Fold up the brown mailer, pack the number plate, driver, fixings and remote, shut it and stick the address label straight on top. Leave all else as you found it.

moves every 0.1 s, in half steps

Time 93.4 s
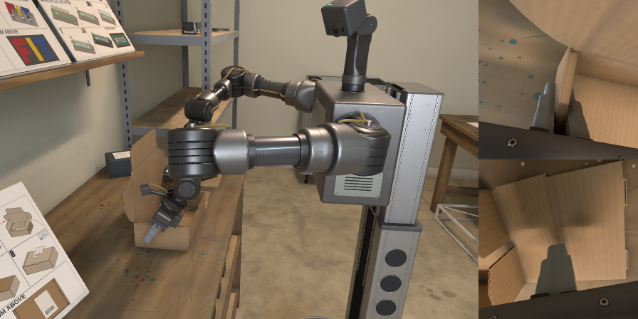C520 R459645559493597476508524597000e495553623 L438646482446584505510500599009e478559423

R486506594526500489500
R485514590526502491500
R488524565523502494500
R490528541516500495500
R493522517509500497500
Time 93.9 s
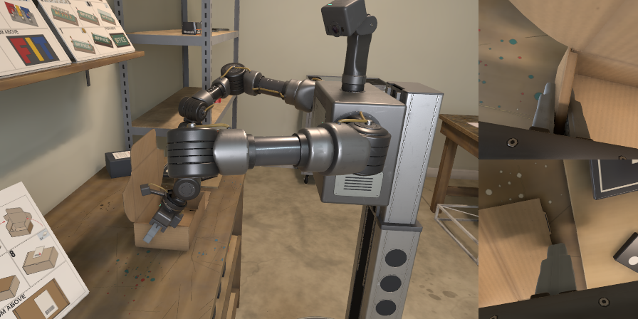C520 R457647581499600497510503599000e495552622 L438646482446584505510500599009e478559423

R494512505
hold
hold
R498506501
R501510504
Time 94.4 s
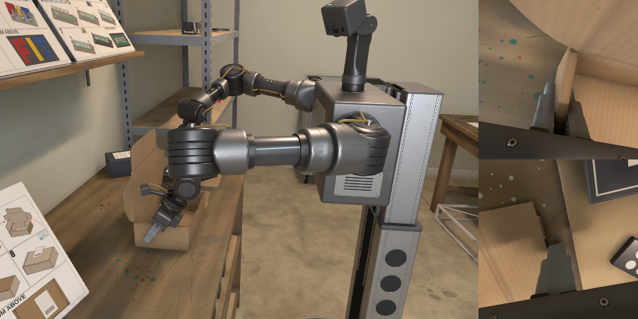C520 R457650582500600500510500599000e495552621 L438646482446584505510500599009e478559423

R501514502
R498514499
R495514496
R494512498
R495510496
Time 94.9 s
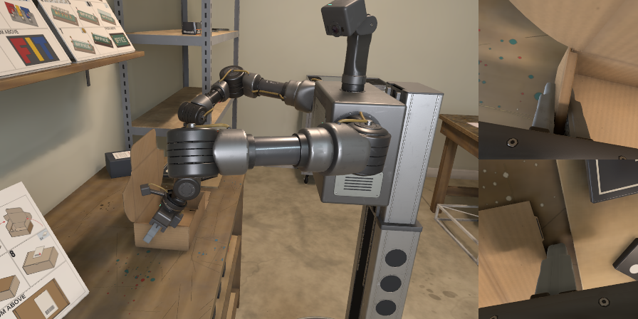C520 R458652582500600500510500599000e494554621 L438646482446584505510500599009e478559423

R495506496
R494504492
R495504490
R495504490
R494504492
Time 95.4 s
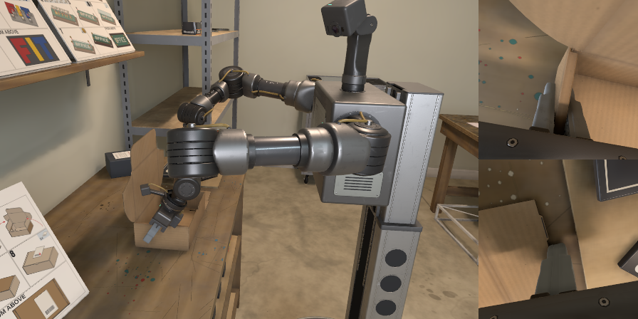C520 R458652581500600500510500599000e494554620 L438646482446584505510500599009e478559423

R494500494
R494494494
R494488492496498501500
R494484492489498501500
R495482490483500501500
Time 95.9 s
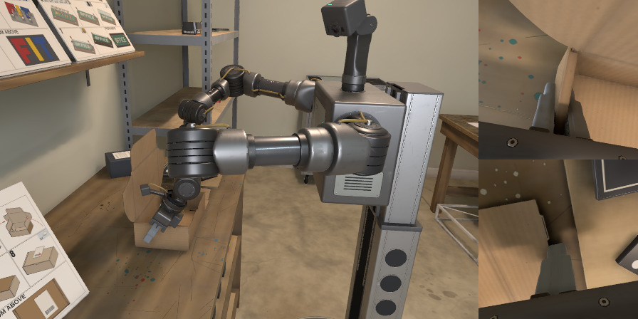C520 R458650581499600498510502599000e495553622 L438646482446584505510500599009e478559423

R493480488479500502500
R493480483475498507500e528496546
R492480479471498512500e533498550
R492482472471498514500e535512555
R489482467468498515500e537520555
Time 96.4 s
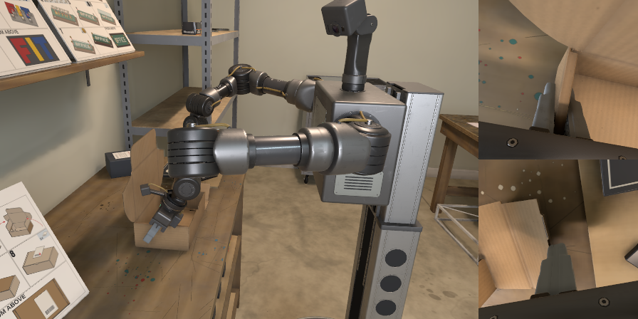C520 R457643578491596475509526596000e502553634 L438646482446584505510500599009e478559423

R490486459466496515500
R487488452468494515500
R490492457477496514500
R495490467484498512500
R498496480492498506500
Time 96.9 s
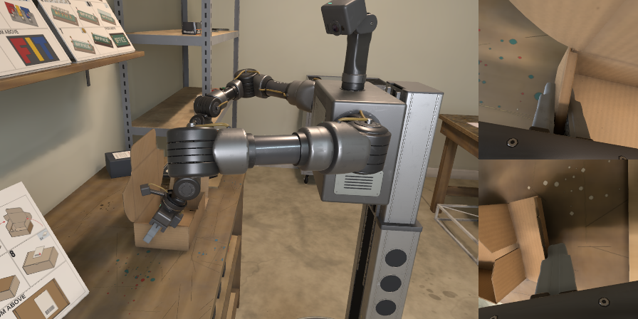C520 R456640569480587455501546589000e509558642 L438646482446584505510500599009e478559423

hold
hold
R495504496500500500500
hold
R496504499
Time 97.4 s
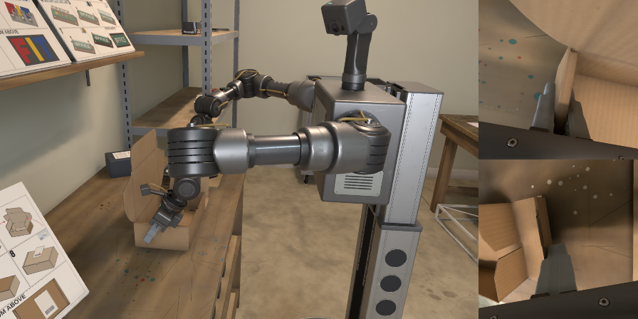C520 R456639568480587455501546589000e509558643 L438646482446584505510500599009e478559423

R495500496499500502540
R495486482493498508540
R492468466487496515540
R493460454486494519540
R492462451488496519540
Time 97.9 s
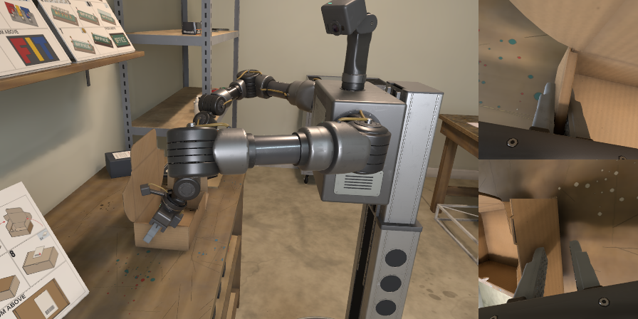C520 R456633563473581449495552585029e511559645 L438646482446584505511500599009e478559423

R492472450492496519540
R492484451498498514529
R493500460501498511500e480498477
R494512471
R496514486501500502500
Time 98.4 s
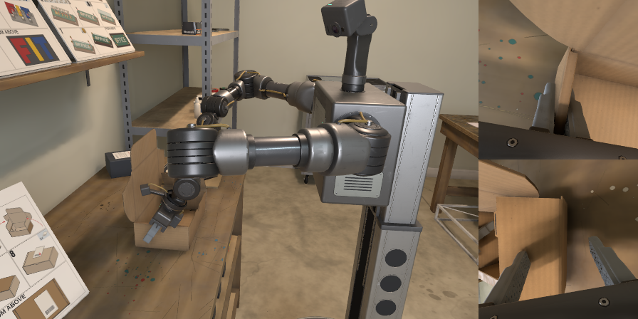C520 R455629552464576446487554583072e508559642 L438646482446584505511500599009e478559423

hold
hold
R482518469501500502500
R472528441503500505500
R471526437502500507500
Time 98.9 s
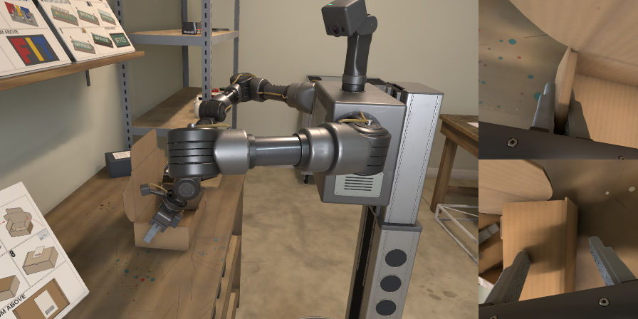C520 R452632544461575446485553583072e504562637 L438646482446584505510500599009e478560423

R478518447503500505500
R482514457503500505500
R483512461503502505500
R485516474513508504500
R488518490524512503500
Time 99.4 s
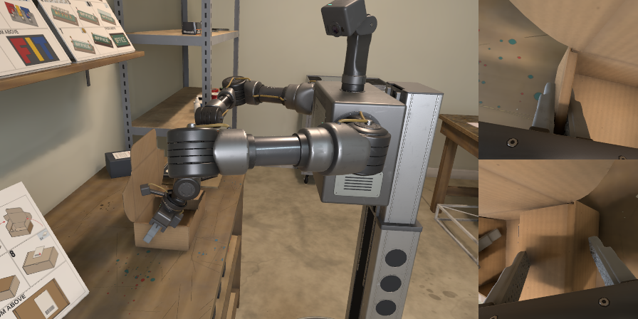C520 R449635534456576452485547587072e497564626 L438646482446584505510500599009e478559423

R489518501530514503500e467464436
R488520507532516504500e466464427
R486522510532518504500e468470421
R486524512530518503500e471472418
R486522512530518503500e475480417
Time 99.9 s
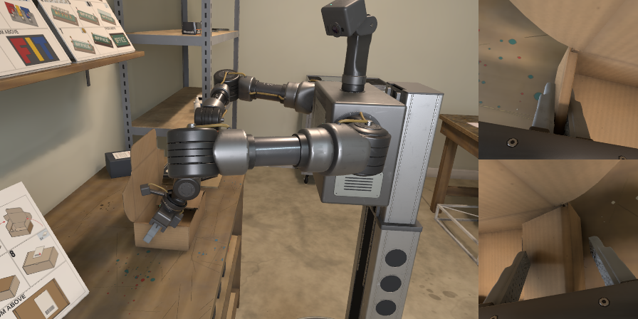C520 R447639536448583480497521598072e489556608 L438646482446584505510500599009e478559423

R485522514532518506500e477488411
R481522519531518507500e481494413
R480524523529518507500e487500421
R483516516517512505500e492502450
hold
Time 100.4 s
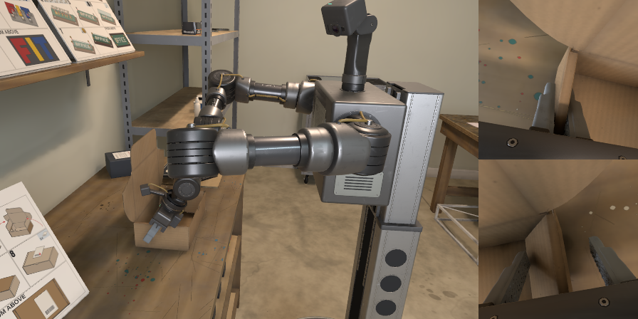C520 R444643540442582505510501600072e485554589 L438646482446584506510500599009e478559423

hold
R495504503502500499460
R495504503502500499460
R496504501501500498460
R495504503500500500460
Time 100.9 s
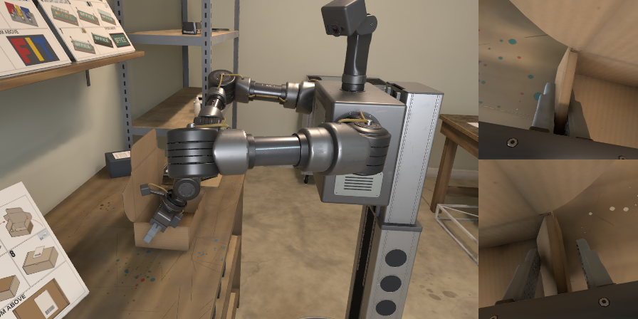C520 R444643540443582505510500600037e485554589 L438646482446584505510500599009e478559423

R497504503500500500460
R497504503501500498470
hold
hold
hold
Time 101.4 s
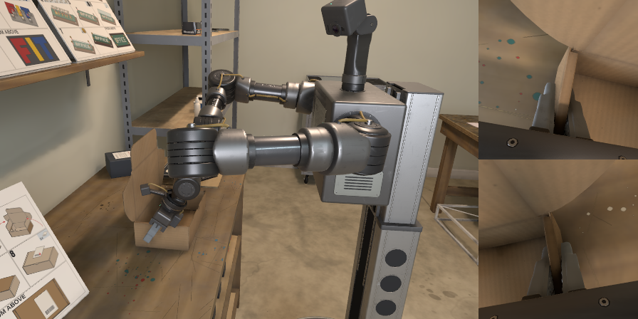C520 R444643541443582506510500599009e485554589 L438646482446584506511500599009e478559423

hold
R496514499500500500497
R496522499
R496530499
R496538499
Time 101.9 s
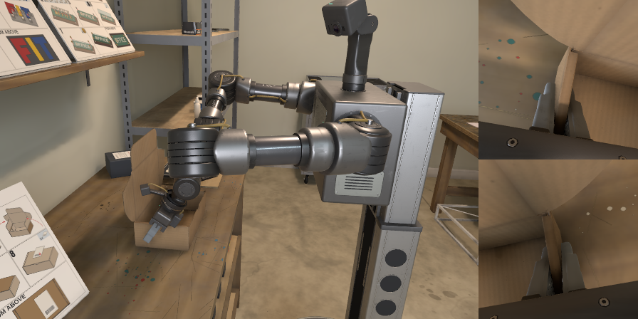C520 R444644541442581507511500599010e484555588 L438646482446584506511500599009e478560423

R496542499499498498500
R496544499
R494548498
R494548498
R494548500
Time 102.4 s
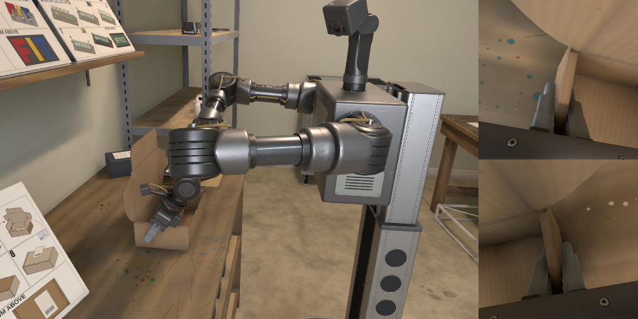C520 R445646541445583506511500599010e484557589 L438646482446584506511500599009e478560423

R492548500
hold
hold
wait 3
R490528499 L493520496
R490514499 L493514496
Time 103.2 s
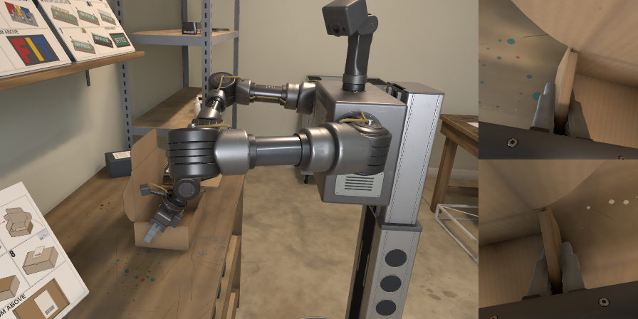C520 R445646541446584506511500599009e484557589 L438646482446584506511500599009e478560423

R490506499 L493508496
R490498499 L492500498
R489496509 L491500508
R489500524 L491502522
R485502541501496504500 L490504539499498502500
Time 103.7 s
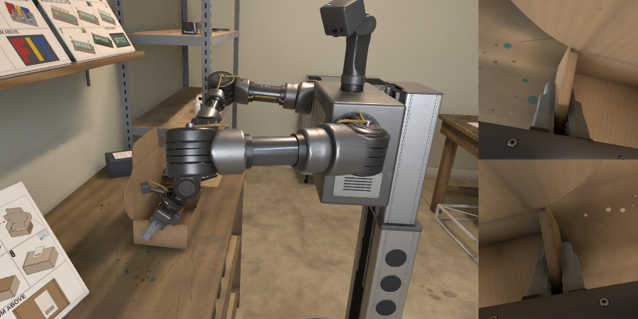C520 R443645542444583506510500599009e485556591 L437645484444582506510500600009e478559425

R484504552 L489506551
R488504546e510496543 L490506545499498502500
R489504534501498504500e509494532 L493506531499498502500
R493504517e505502518 L495506515
R496504507501498504500e501504509
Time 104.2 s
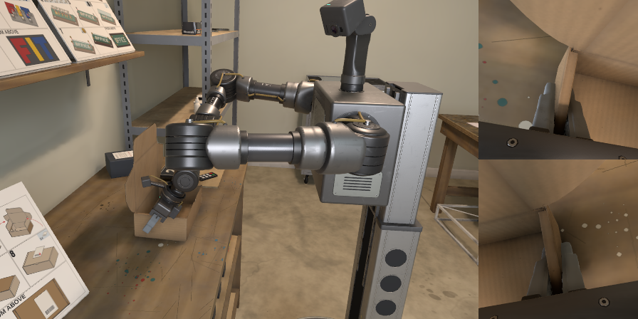C520 R441645552444583505509500600009e487555600 L435645493444583505509500600009e475560435

hold
hold
R499500502500500500500 L499500502500500500500
hold
hold
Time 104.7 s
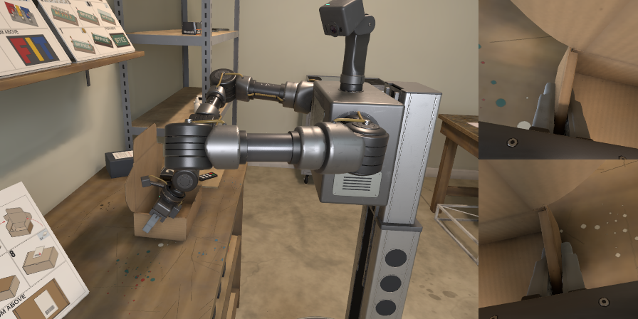C520 R441645552445583505509500600009e487555601 L435645494444583505509500600009e475560435

hold
hold
R501502498500500500525 L501502498500500500525
hold
hold
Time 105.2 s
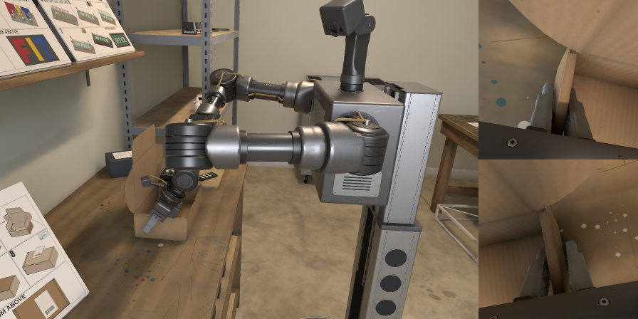C520 R441645552445583505509500600027e487554601 L435645494444583505509500600020e475560435

hold
hold
hold
R502492501501500502500 L502492499
R512470502501498504500 L514470496499500502500
R522446503 L523448494
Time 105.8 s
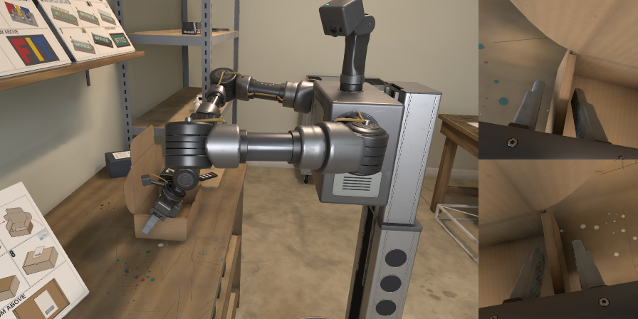C520 R441643552444582505508500600034e487553601 L436642493444582505509500600034e476558435

R530434503 L529436494e506438502
R533430508 L526436489500504500500e510426495
R539424522e521426519 L517448478499516496500e517442459
R545430539502494499540e533414535 L507458469498528493500
R544460555507476492540e543442570 L506464466499534491500
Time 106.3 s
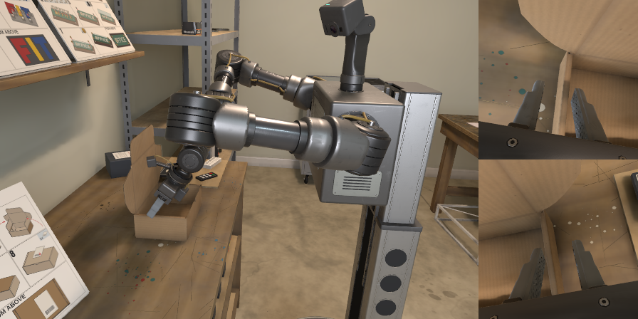C520 R451624557443582504506500600034e492536606 L441628489446583510519500598034e479544426

R531488568513460485540e549484605 L506462466499536491500
R511502574515448479540e553512615 L507462471499536491500
R490506574515444479540e551518599 L507462471498536493500
R475506568515444479540e542514574 L507462469498536493500
R470504564517444480533e530510547 L507464462499536491500
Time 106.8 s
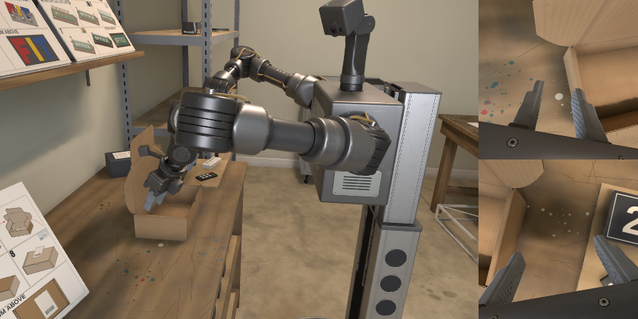C520 R452623575458590493462490592091e505535631 L443617481458587525550500587034e487539406

R466504563517442480500e518502524 L507464462499534491500
R465504565516442482500 L507464464499534491500
R467504567516444482500 L508462467499536491500
R467506567516444482500 L507464469499534491500
R467510567518444482500 L506472473498526493500
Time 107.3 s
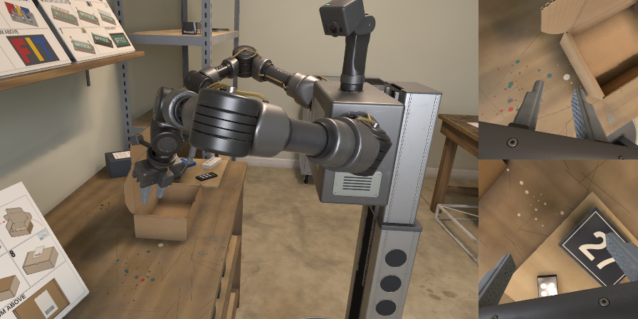C520 R444624593480597490419489558110e506535632 L445607471474590534575496566034e495536395

R467516565518444482500e465512456 L504482480499518496500
R468526563519444481500e456530447 L501492490
R471534560516448482500e452538439
R475532549512462487500e463536449
R483524535509476492500e475534465
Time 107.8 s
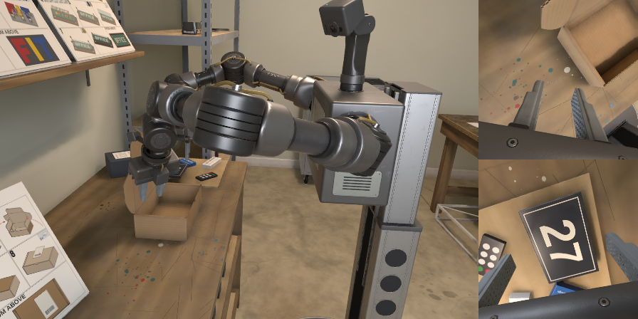C520 R435631608499600498401499515110e496542619 L446605469479591536580495560034e497535394

R493512517 L502498501
hold
hold
R500500500
hold
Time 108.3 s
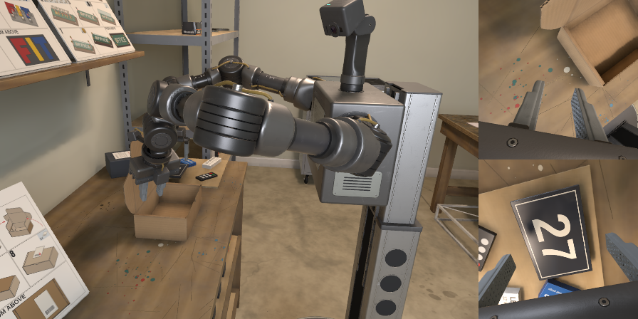C520 R434632611500600500401500511110e494544617 L446605469479591536580495560034e497535394

hold
R502498501 L502498499
R504496499 L504498499
hold
R502498501
hold
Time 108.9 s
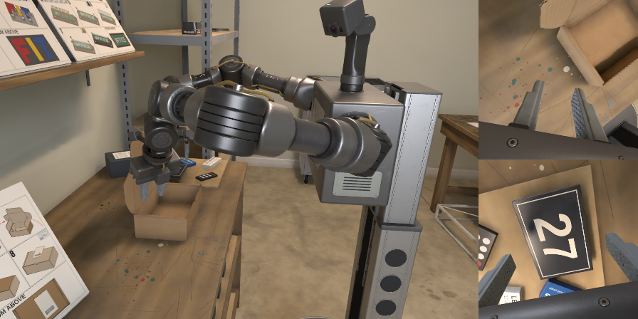C520 R435632611500600500401500511110e494544618 L446605469479591536580495560034e497535394

hold
R502522501
R506544502
R506556502
R501552502
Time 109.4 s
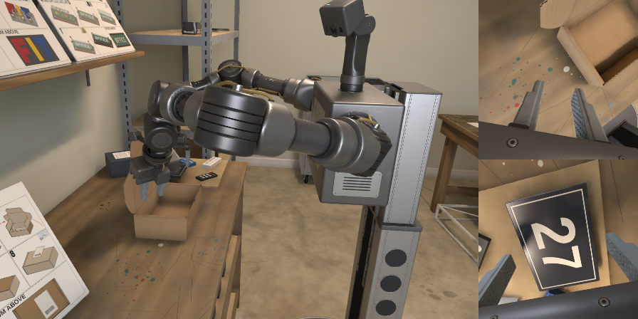C520 R436641611500600500401500511110e494548619 L446605469479591536580495560034e497535394

R502538501
R501520498
R501510498
R500506500500500500475
hold
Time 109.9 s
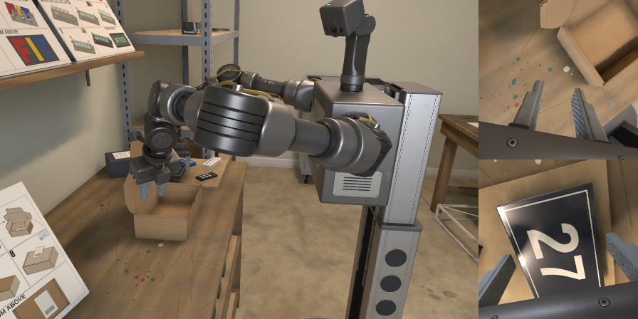C520 R436645611500600500401500511109e493552618 L446605469479591536580495560034e497535394

hold
hold
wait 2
R500496500
R500486500
R503468497
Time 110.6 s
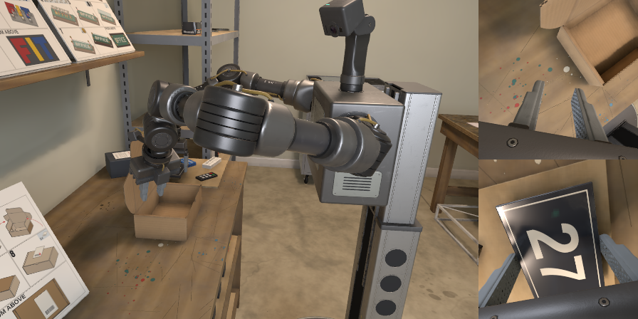C520 R436645611500600500401500511095e493552618 L446605469479591536580495560034e497535394

R513438479
R526412456
R540412433 L502498499
R548430419
R553458408498498499500
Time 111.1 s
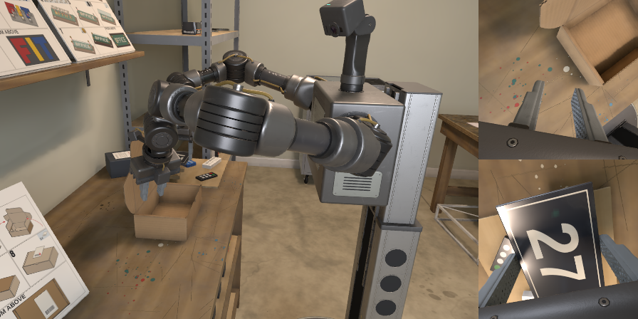C520 R442628600500600500401499511095e498538621 L446605469479591536580495560034e497535394

R556482400
R551494394
R544500390
R531504384
R514506381501498498500e470488415
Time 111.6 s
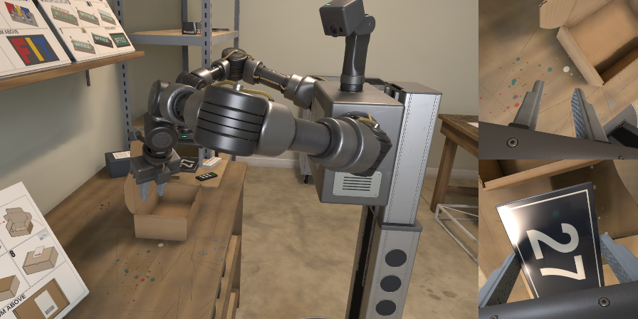C520 R455624570499600500401499510095e495536614 L446605469479591536580495560034e497535394

R494506383e471482397
R481506383e473494391
R477508384e475512392
R476508388e480516394
R480508410e490514411
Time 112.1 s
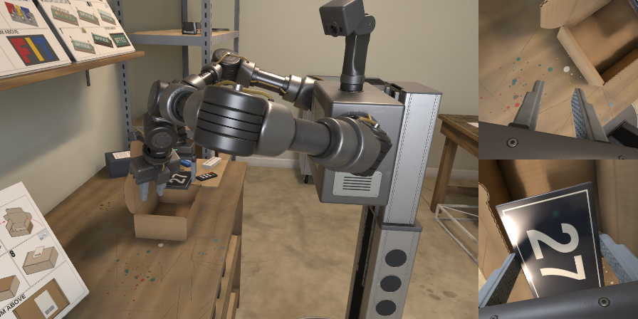C520 R452626542501600500400501509095e487536585 L446605468479591536580495560034e497535394

R486506435
R494502467
R499498491
R499498502
hold
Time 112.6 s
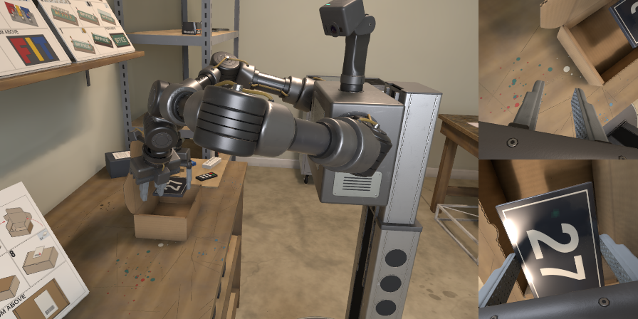C520 R449627531500600500400500509095e487538576 L446605469479591536580495560034e497535394

R500504500
R501530498
R501558498
R501574498
R501572498
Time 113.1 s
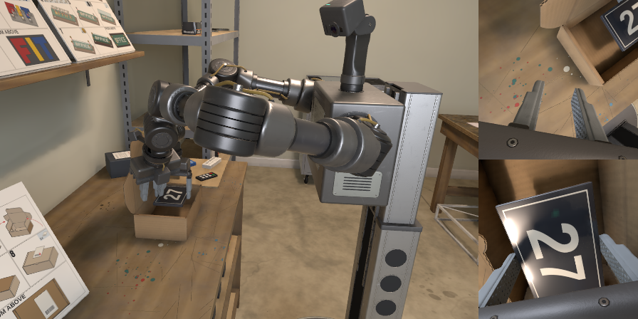C520 R449636530500600500400500509095e485545575 L446605468479591536580495560034e497535394

R501558498
R501542498
R501528498
R502522501
R501516502
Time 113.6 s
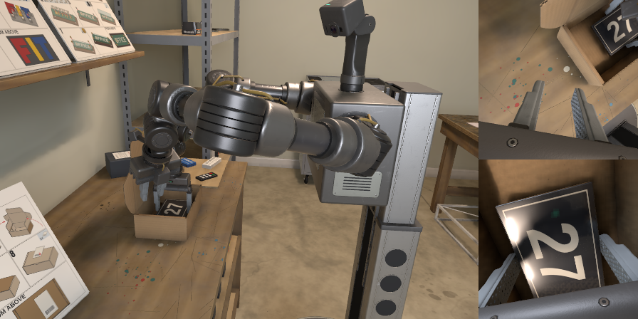C520 R449649530500600500400500509095e484553573 L446605468479591536580495560034e497535394

R499510502
R500504500
R501502498500500500510
R501502498500500500508
R500500500
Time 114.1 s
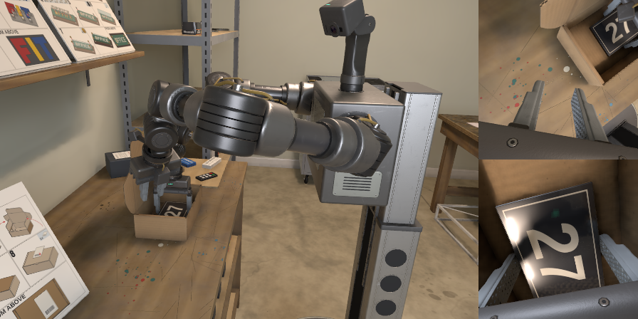C520 R449651530500600500400500509095e484554573 L446605468479591536580495560034e497535394

hold
hold
hold
hold
hold
hold
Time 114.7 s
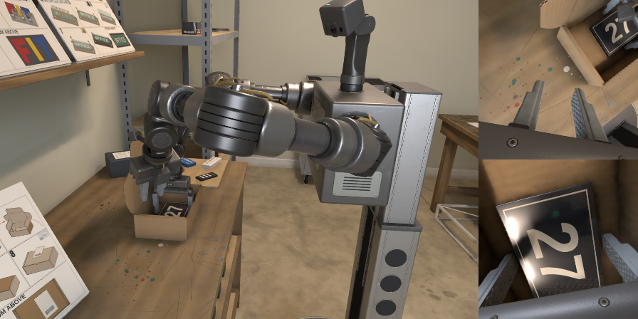C520 R449651530500600500400500509103e484554573 L446605469479591536580495560034e497535394

R504450501
R508402500
R510378507
R514388521
R517412555
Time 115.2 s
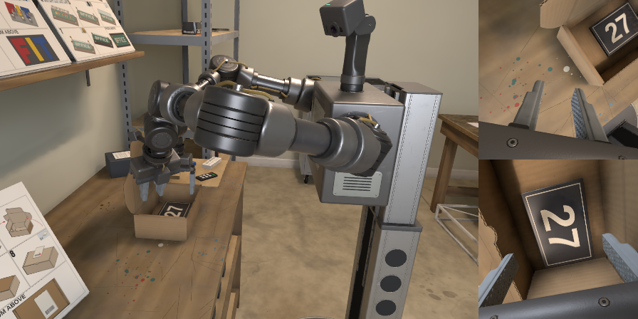C520 R451632531500600500400500509103e487539578 L446605468479591536580495560034e497535394

R521448588498500499463
R522476611496504501500
R522492620494508500500
R523500616491510501500
R523500616489510501500e547502627
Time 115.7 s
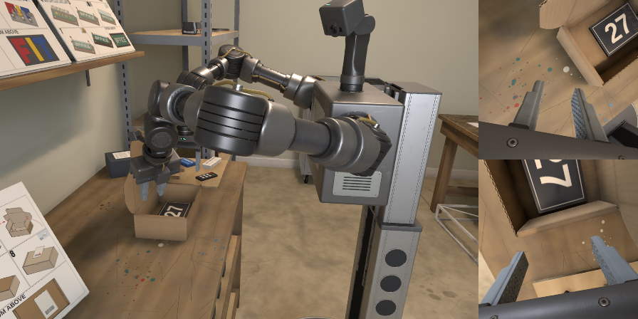C520 R456622559498600495401499514070e494533609 L446605469479591536580495560034e497535394

R524502614489510501500e555504621
R524504614489510503500e562512617
R524504614489510503500e568516611
R524504614489510503500e573518602
R524504614489510503500e578520593
